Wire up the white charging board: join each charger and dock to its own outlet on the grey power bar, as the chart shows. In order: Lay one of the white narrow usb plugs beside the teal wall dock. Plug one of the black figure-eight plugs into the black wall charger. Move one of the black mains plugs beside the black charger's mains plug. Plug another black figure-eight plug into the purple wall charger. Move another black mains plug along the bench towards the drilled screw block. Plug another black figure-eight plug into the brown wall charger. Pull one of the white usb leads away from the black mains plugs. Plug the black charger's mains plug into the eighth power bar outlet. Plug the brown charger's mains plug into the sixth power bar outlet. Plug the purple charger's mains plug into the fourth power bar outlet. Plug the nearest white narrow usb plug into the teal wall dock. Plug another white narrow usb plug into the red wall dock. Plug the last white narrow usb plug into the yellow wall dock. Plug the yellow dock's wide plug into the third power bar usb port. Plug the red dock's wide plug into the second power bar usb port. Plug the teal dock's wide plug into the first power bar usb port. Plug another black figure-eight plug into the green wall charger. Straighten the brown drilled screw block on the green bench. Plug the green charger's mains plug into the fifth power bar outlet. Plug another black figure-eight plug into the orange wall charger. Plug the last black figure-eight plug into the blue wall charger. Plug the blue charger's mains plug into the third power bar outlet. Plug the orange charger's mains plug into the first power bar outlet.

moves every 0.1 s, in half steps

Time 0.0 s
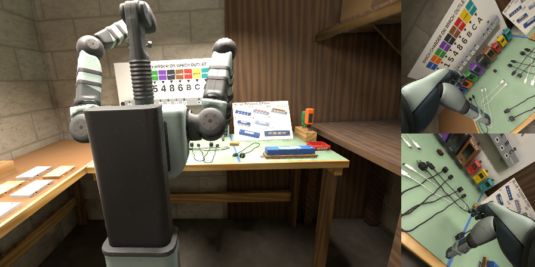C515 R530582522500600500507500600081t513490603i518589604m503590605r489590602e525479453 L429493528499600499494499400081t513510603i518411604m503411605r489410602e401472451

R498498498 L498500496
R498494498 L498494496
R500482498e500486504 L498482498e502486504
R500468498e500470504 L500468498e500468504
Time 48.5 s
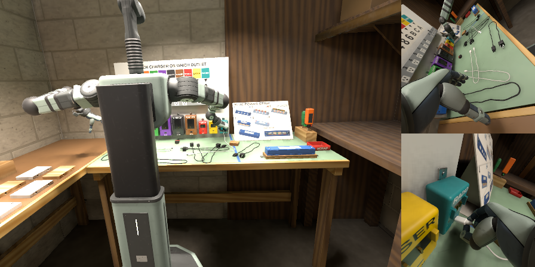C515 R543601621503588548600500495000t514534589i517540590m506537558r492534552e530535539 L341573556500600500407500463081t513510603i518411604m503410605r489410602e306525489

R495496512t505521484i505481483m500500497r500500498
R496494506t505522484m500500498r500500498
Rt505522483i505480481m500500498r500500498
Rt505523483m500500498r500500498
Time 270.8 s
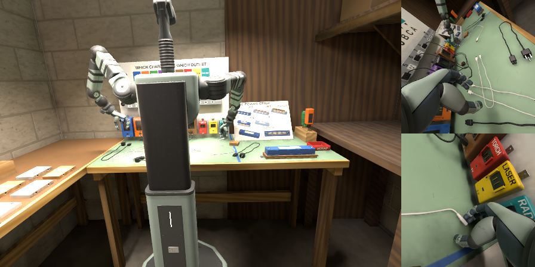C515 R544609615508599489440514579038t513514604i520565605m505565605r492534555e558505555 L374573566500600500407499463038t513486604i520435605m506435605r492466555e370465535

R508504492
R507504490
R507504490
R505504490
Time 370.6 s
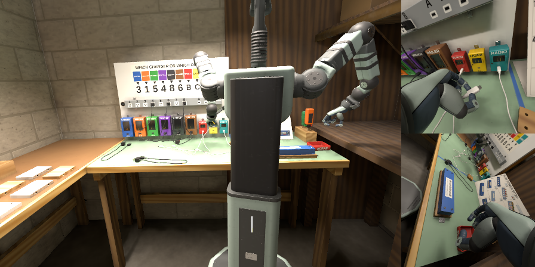C515 R676573513500600500427500568014t514521590i514558591m505537562r491533555e670465478 L525585591541586529559499419003t515473591i515452592m506462553r492464547e503476559

L491520518501458502500t501482489i504517487
L492522520500458500500t502479488i504519486
L492524520500458500500t503478486i504521483
L492526520499458503500i504520484
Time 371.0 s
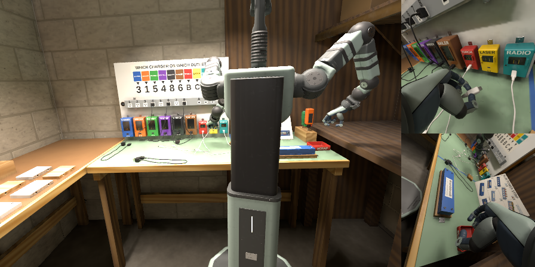C515 R676573512500600500427500568014t514521590i514558591m505537562r491533555e670465478 L523590595531586540579500439003t514473591i516452592m506462553r492464547e522483563

L494528519499458503500t503480488i504519485
L495528523498458501500t502485492i503515489m500499499r500499499
L495528525500458500500t502488494i502512492
L495528529500460500500
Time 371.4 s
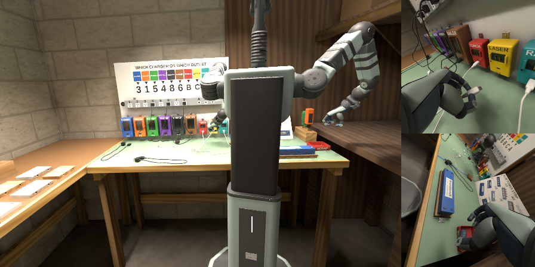C515 R676573512500600500427500568014t514521590i514558591m505537562r491533555e670465478 L522596601517587547594500465004t514473591i516452592m506462552r492463546e530490565

L497528535498460501500
L498526547497462499500
L498524558500464500500e499546511
L496516560500474500500
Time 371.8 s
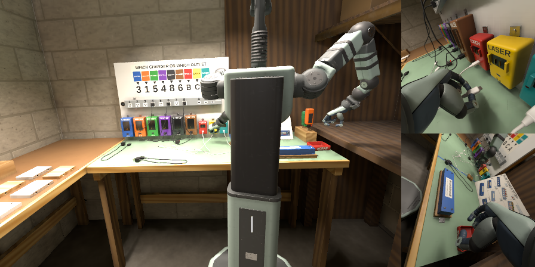C515 R676573512500600500427500568014t514521590i514558591m505537562r491533555e670465478 L522601611505587549600500490004t514473591i516452592m506461552r492463546e532499567

L496510554500484500500t502487493i502513491m500501501r500501501
L499502534t502487494
Lt502488494i502512492
hold
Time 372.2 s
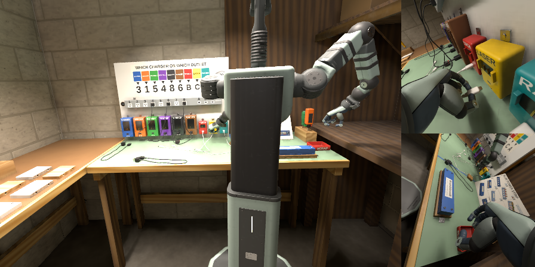C515 R676573513500600500427500568014t514521590i514558591m505537562r491533555e670465478 L522602617502587549600500495003t514473591i516452592m506462553r492464547e533503567

hold
L497500499
hold
L498500501
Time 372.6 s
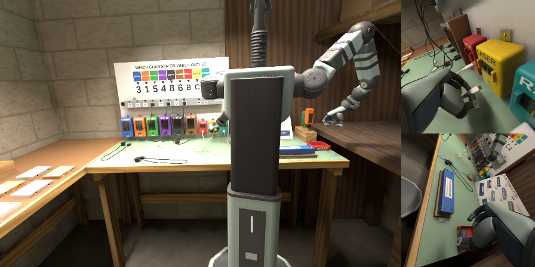C515 R676573513500600500427500568014t514521590i514558591m505537562r491533555e670465478 L522602617502587549600500495004t515473591i515452592m506462553r492464547e533503567

L499500509499500504500
L497500518500500506500
L499500521500500506500
L500498519
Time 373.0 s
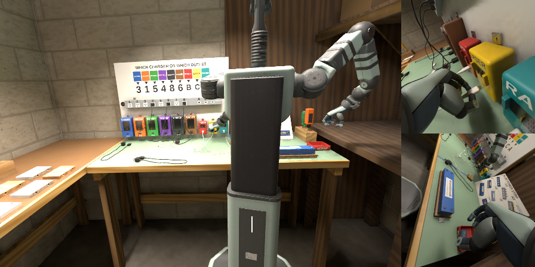C515 R676573512500600500427500568014t514521590i514558591m505537562r491533555e670465478 L522602621499587549600504495004t515473591i515452592m506462553r492464547e535506567

L499498511
L498498507
L497500503
L497500503t502486493i503513491
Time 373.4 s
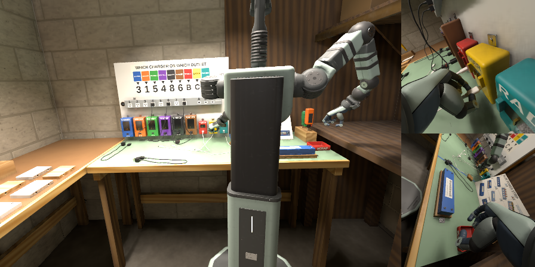C515 R676573512500600500427500568014t514521590i514558591m505537562r491533555e670465478 L522602622499587549600504495004t515473591i515452592m506462553r492464547e535507567

L497500505t502484492i503515489
Lt503482490i504517487
L497498505t503479488i505519485
L497498505t504477486i505520483
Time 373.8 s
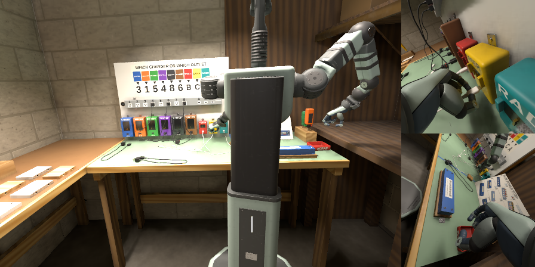C515 R676573512500600500427500568014t514521590i514558591m505537562r491533555e670465478 L522602622499587549600504495003t514473591i515452592m506462553r492464547e535507567

Lt504475484i505522481
hold
hold
L497498499
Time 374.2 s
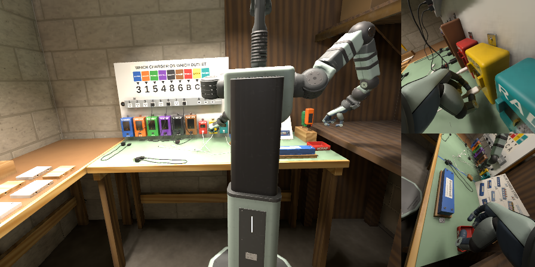C515 R676573512500600500427500568014t514521590i514558591m505537562r491533555e670465478 L522602622499587549600504495003t514473591i516452592m506462553r492464547e535507567

L496498495
hold
Lt504479487i504519484m500500499
Lt503483490i503516488m500499498r500499499
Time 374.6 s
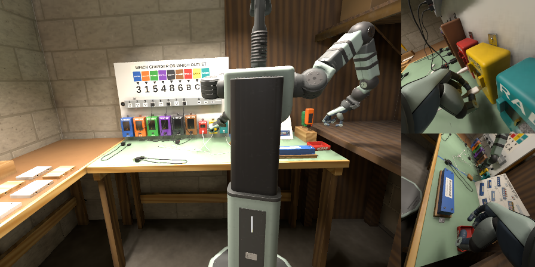C515 R676573513500600500427500568014t514521590i514558591m505537562r491533555e670465478 L522602622499587549600504495003t514473591i516452592m506462552r492464547e535507567

L497498499t502488494i502512492
L498500501t502488494m500499500
Lm500500501
L498500501
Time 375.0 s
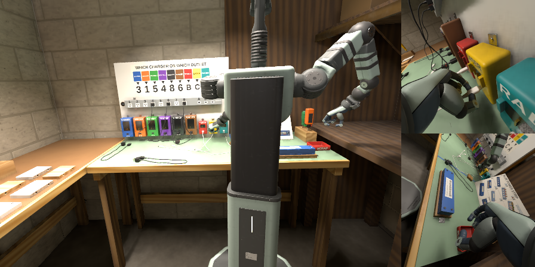C515 R676573512500600500427500568014t514521590i514558591m505537562r491533555e670465478 L522602622499587549600504495004t515473591i516452592m506461552r492463546e535507567

L496500501
L497498503t502487493i502513491r500501501
Lt503484491i503515489
Lt503482490i503517487
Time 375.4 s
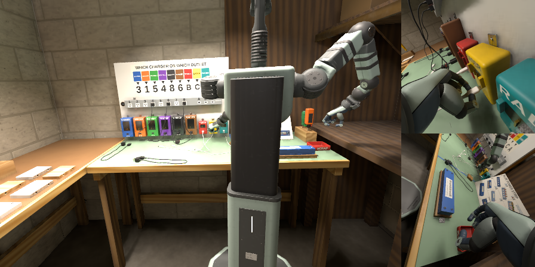C515 R676573512500600500427500568014t514521590i514558591m505537562r491533555e670465478 L522602622499587549600504495004t515473591i516452592m506462552r492464547e535507567

Lt503479488i504519486
Lt504477486i505520484
Lt504475484i505522481
hold
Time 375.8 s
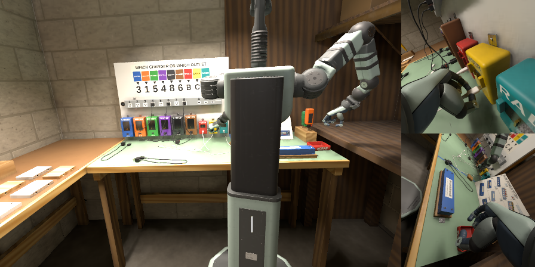C515 R676573512500600500427500568014t514521590i514558591m505537562r491533555e670465478 L522602622499587549600504495004t515473591i516452592m506462552r492464547e535507567

hold
L498498501
hold
L498496501
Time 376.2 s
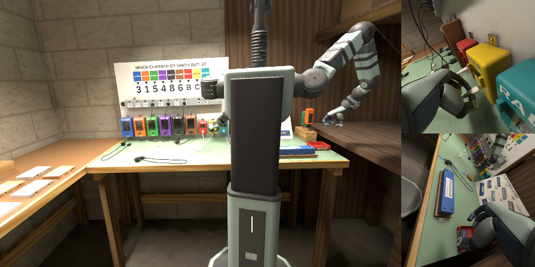C515 R676573512500600500427500568014t514521590i514558591m505537562r491533555e670465478 L522602622499587549600504495004t515473591i516452592m506462552r492464547e535507567

hold
hold
L499496503
hold
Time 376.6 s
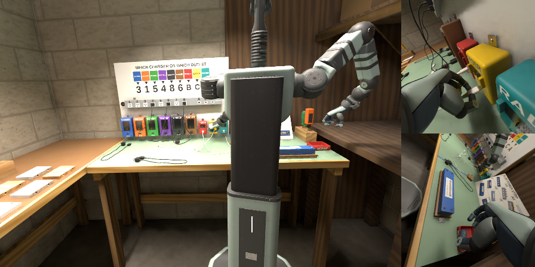C515 R676573512500600500427500568014t514521590i514558591m505537562r491533555e670465478 L522602622499587548600504495004t515473591i516452592m506462552r492464547e535507567

hold
hold
hold
hold
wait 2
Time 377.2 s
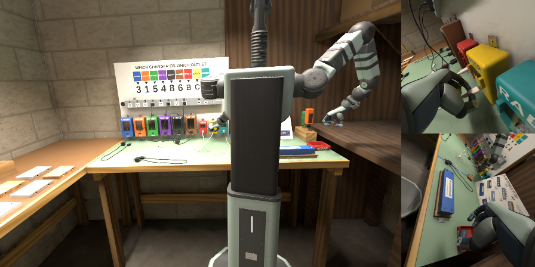C515 R676573512500600500427500568014t514521590i514558591m505537562r491533555e670465478 L522602622499587549600504495003t515473591i516452592m506462552r492464547e535507567

hold
hold
hold
L499498503
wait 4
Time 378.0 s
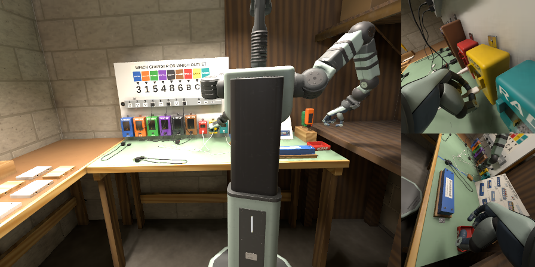C515 R676573512500600500427500568014t514521590i514558591m505537562r491533555e670465478 L522602622499587549600504495003t515473591i516452592m506462552r492464547e535507567

hold
hold
hold
hold
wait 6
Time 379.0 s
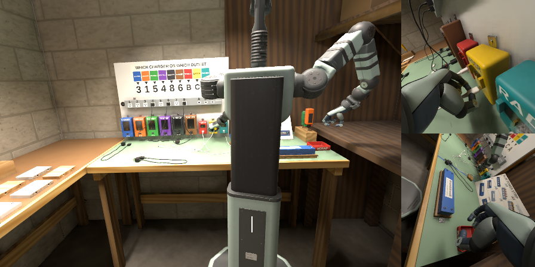C515 R676573512500600500427500568014t514521590i514558591m505537562r491533555e670465478 L522602622499587549600504495003t515472591i516452592m506462552r492464547e535507567

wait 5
L496498501
hold
L496500501
L494500502
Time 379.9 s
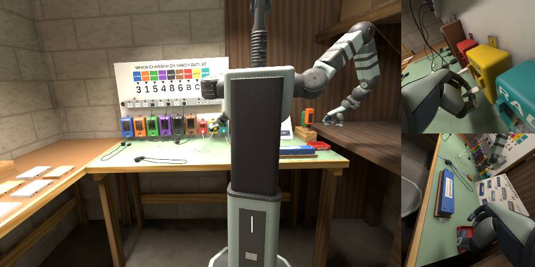C515 R676573512500600500427500568014t514521590i514558591m505537562r491533555e670465478 L522602622499587549600504495003t515472591i516452592m506462552r492464547e535506567

hold
L494500502501500502500
hold
L497502503
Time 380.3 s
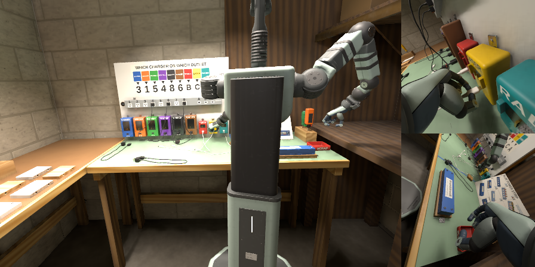C515 R676573512500600500427500568014t514521590i514558591m505537562r491533555e670465478 L522602622498587549600505495003t515472591i516452592m506462552r492464547e535507567

hold
hold
hold
hold
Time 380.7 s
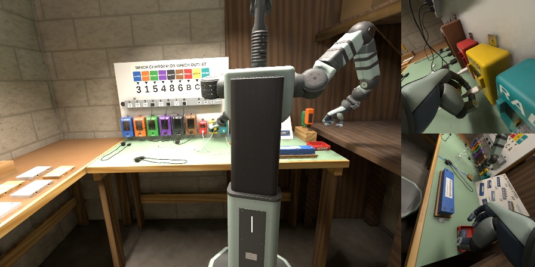C515 R676573512500600500427500568014t514521590i514558591m505537562r491533555e670465478 L522602622498587549600505495003t515472591i516452592m506462552r492464547e535507567

hold
hold
hold
hold
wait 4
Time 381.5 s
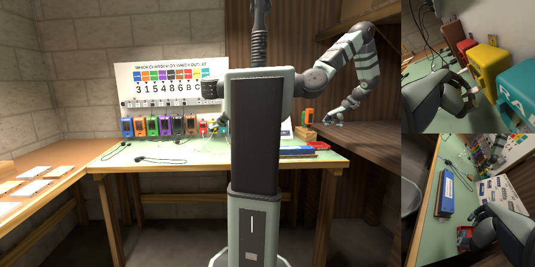C515 R676573512500600500427500568014t514521590i514558591m505537562r491533555e670465478 L522602622498587549600505495003t514472591i516452592m506462552r492464547e535507567

hold
hold
hold
hold
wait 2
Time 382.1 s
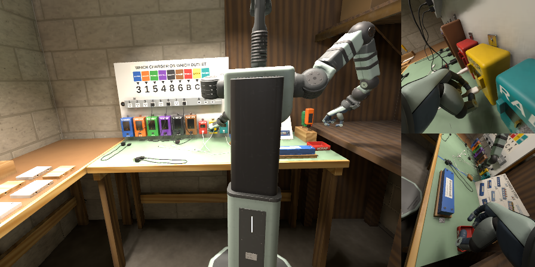C515 R676573512500600500427500568014t514521590i514558591m505537562r491533555e670465478 L521602622498587549600505495002t514472590i516453592m506462552r492464547e535507567

L499498496
L499496490
L498498488t505479486i505520483
Lt504483490i504517487r500499499
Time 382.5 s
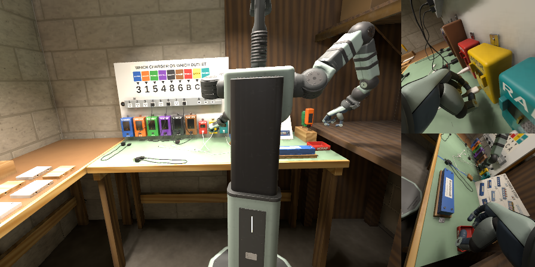C515 R676573513500600500427500568014t514521590i514558591m505537562r491533555e670465478 L522602621498587549600505495002t516472590i516453591m506462552r492464547e535506567

Lt503487494i503513491m500500499
Lt501489495i502511493
hold
Lm500500501
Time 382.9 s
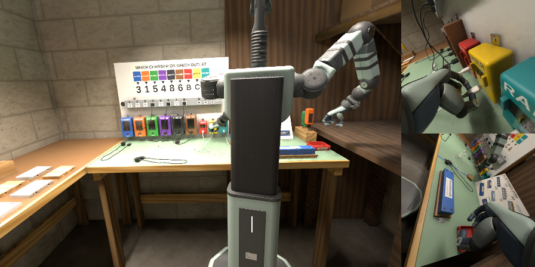C515 R676573512500600500427500568014t514521590i514558591m505537562r491533555e670465478 L522602621498587549600505495003t516473591i517453592m506462551r492463546e535506567

hold
hold
hold
hold
L498500501501492497500
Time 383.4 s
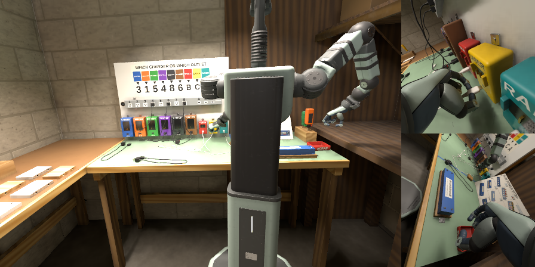C515 R676573512500600500427500568014t514521590i514558591m505537562r491533555e670465478 L522602621498587549600505495003t515473591i518453592m506462552r492463546e535506567

L498502501503488495500
L498502501503490497500
L498500501
L499498503
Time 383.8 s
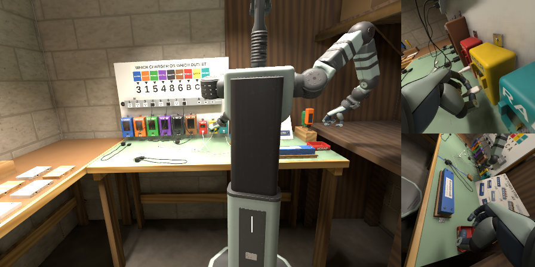C515 R676573513500600500427500568014t514521590i514558591m505537562r491533555e670465478 L522602621497587550600503501003t515473591i518453592m506462552r492463546e536508567

hold
L499498503t503488494i500512492r500501501
hold
L497498503t503487493i501513491
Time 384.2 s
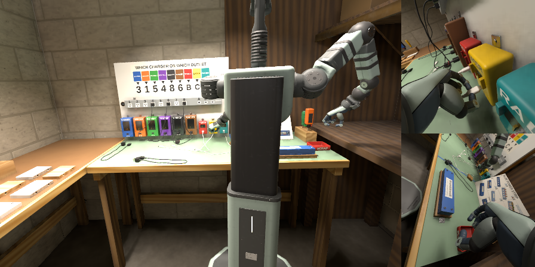C515 R676573512500600500427500568014t514521590i514558591m505537562r491533555e670465478 L522602622497586550600503501003t516473591i517453592m506462552r492464547e536508567

Lt503484492i502514490
Lt504481489i503516488
Lt503479488i504517487
Lt503477485i505519485
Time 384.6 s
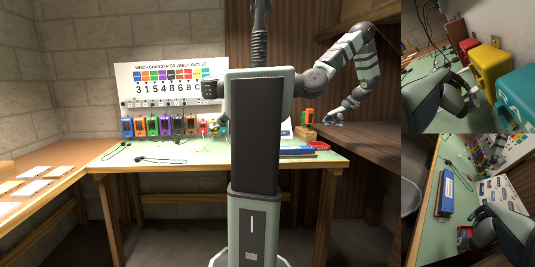C515 R676573512500600500427500568014t514521590i514558591m505537562r491533555e670465478 L522602622497587550600503501004t517474591i516453591m506462552r492464547e536508567

Lt503475483i505521483
hold
L497500499
hold
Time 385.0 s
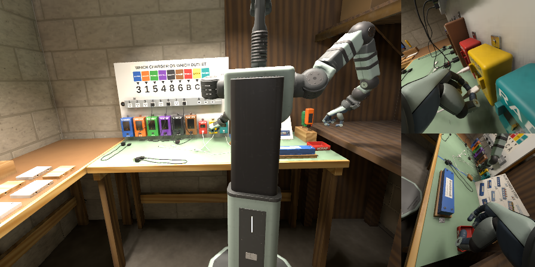C515 R676573512500600500427500568014t514521590i514558591m505537562r491533555e670465478 L522602622497586550600503501004t517473591i516453591m506462552r492464547e536508567

L499500498500502500500
L499500498500504500500
L500500500500506500500t502476484i505520484
L498498501499508498500t502480488i504517488m500500499r500499499
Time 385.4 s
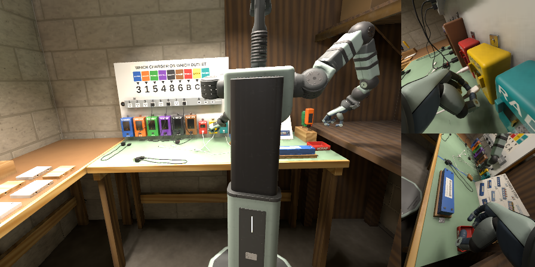C515 R676573512500600500427500568014t514521590i514558591m505537562r491533555e670465478 L522602622498586550600503498004t517473591i515453592m506462552r492464547e536508567

L498498501499508498500t501485491i503513491
L496500501500506500500
L497500503t501485492i503512492
L497498505500502500500t501486492
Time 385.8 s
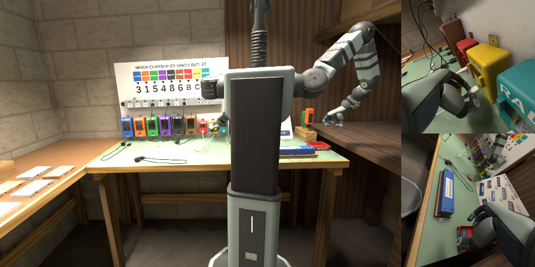C515 R676573512500600500427500568014t514521590i514558591m505537562r491533555e670465478 L522602622500587550600503494004t517474591i515453592m506462551r492463546e535507567

Lt501484491i503514491m500500501
Lt501481489i504516488r500501501
L497500503t502479488i505518487
Lt502477485i505520484
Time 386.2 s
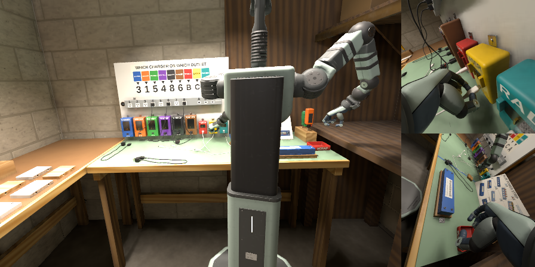C515 R676573512500600500427500568014t514521590i514558591m505537562r491533555e670465478 L522602622501587550600503494004t516473591i515453592m506462552r492464547e535507567

Lt503475483i506521482
L498498501
L499500498
L499500498t502475483
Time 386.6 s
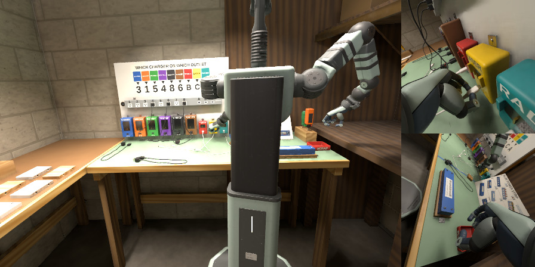C515 R676573512500600500427500568014t514521590i514558591m505537562r491533555e670465478 L522602622501587550600503494004t517473591i515452592m506462552r492464547e535506567

L499500498500504500500
Lt502477485i505520484
L498500501499506498500i505519485
L497500503t501482489i504516488m500500499r500499499
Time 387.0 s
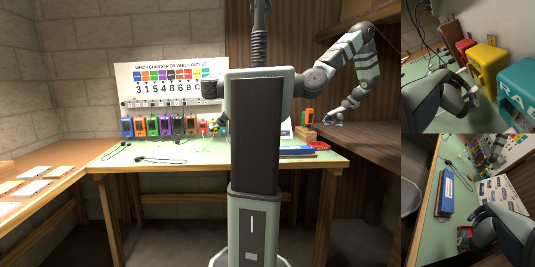C515 R676573512500600500427500568014t514521590i514558591m505537562r491533555e670465478 L522602622503587550600502490004t517473591i515452592m506462552r492464547e534506567

L496500506500504500500t500486493i503512492
Lt500484491i503514490
L497498503500502500500t501481489i504516488
L499498503t502479487i505518486m500500501
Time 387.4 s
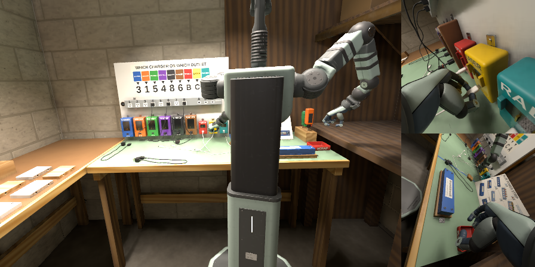C515 R676573512500600500427500568014t514521590i514558591m505537562r491533555e670465478 L522602622503587550599503489004t516473591i515452592m506462551r492463546e534505567

Lt502477485i505520484r500501501
Lt502475483i505522482
L497498505498500501500
L497498505496500499500
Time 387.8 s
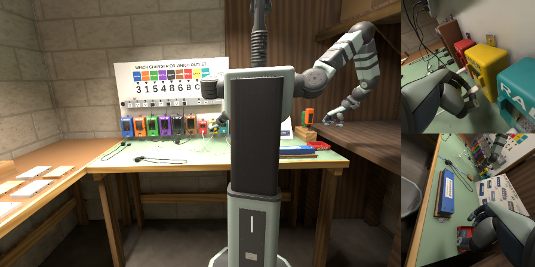C515 R676573512500600500427500568014t514521590i514558591m505537562r491533555e670465478 L522602622503587548599503489004t516473591i516452592m506462552r492464547e534505567

L498498507
L499498509497500499500
L497498511
L497498511498500501500
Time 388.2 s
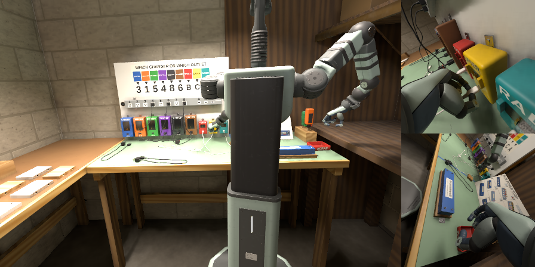C515 R676573512500600500427500568014t514521590i514558591m505537562r491533555e670465478 L522602623503588547599502489004t515473591i516452592m506462552r492464547e533505567

hold
hold
hold
hold
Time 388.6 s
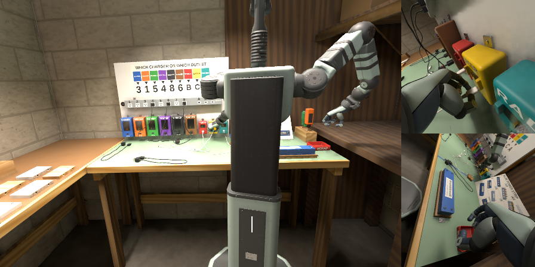C515 R676573512500600500427500568014t514521590i514558591m505537562r491533555e670465478 L522602623503589546599503489003t513472591i516452592m506462552r492464547e533505567

hold
hold
hold
hold
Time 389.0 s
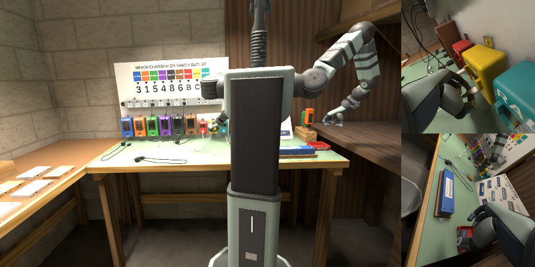C515 R676573512500600500427500568014t514521590i514558591m505537562r491533555e670465478 L522602623503589546599503489003t513472591i516452592m506462552r492464547e533505567

hold
hold
hold
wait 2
Lt506477484i505522480
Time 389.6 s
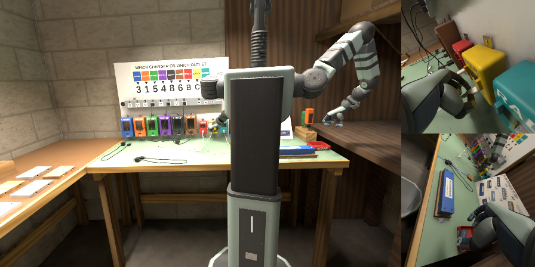C515 R676573512500600500427500568014t514521590i514558591m505537562r491533555e670465478 L522602624503589546599503489003t512472590i516452592m506462552r492464547e533505567

hold
hold
L504500505
hold
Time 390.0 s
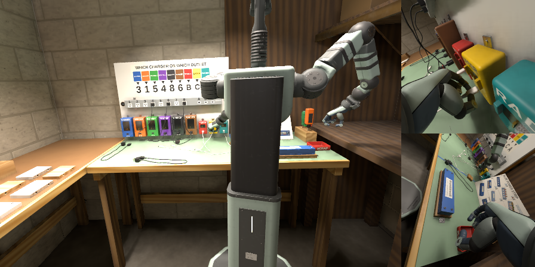C515 R676573512500600500427500568014t514521590i514558591m505537562r491533555e670465478 L522602623503589546599503489003t513472591i516452592m506462552r492464547e534505567

L504498507
L504498507
hold
hold
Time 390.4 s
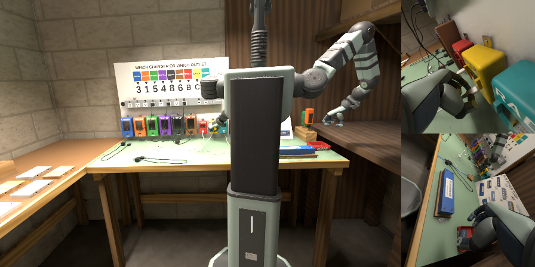C515 R675573512500600500427500568014t514521590i514558591m505537562r491533555e670465478 L522602623503589546599503489003t513472591i516452592m506462552r492464547e534506567

L501500504t504485492i503515490
L496500501t501497499i501503499
Lt500501500i500499500
hold
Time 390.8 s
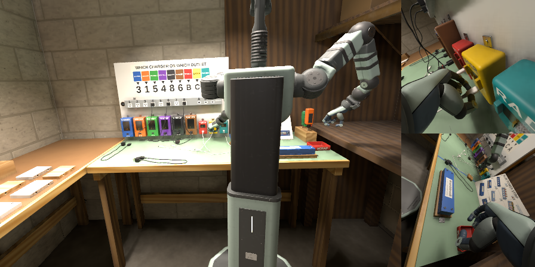C515 R676573512500600500427500568014t514521590i514558591m505537562r491533555e670465478 L522602623503589546599503489004t513473591i516451592m506462552r492464547e533505567

Lt500501500i500499500
Lt500501500i500499500
L499500490501496497500t500505500i499496500
L500502481503492497500t501507500i499493499m500501504r500501503
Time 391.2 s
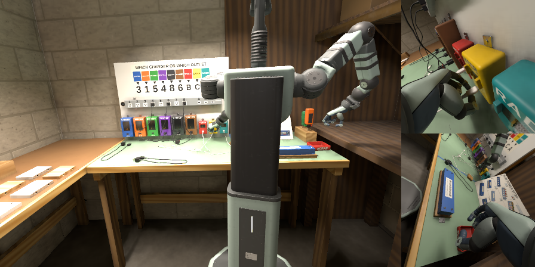C515 R676573512500600500427500568014t514521590i514558591m505537562r491533555e670465478 L522602623503588547600502490009t513476591i515448592m506462553r492464547e533505567

L500502475503492495500t501504500m500502506r500501504
L499502477503492497500t501500500i499497500m500502506r500501504
L498500486t501498500m500501506r500501505
Li500501500r500501504
